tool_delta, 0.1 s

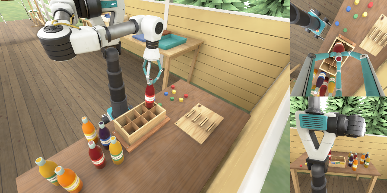R 37 441 636, 0 100 0, 67 0 -74, 18, tips 0 -14 199, 13 9 199, -14 8 199. Base. Camera 721, 1 66 76, 100 -2 0

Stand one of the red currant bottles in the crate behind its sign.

R500500543500500500485t500516495i476488490m523487490
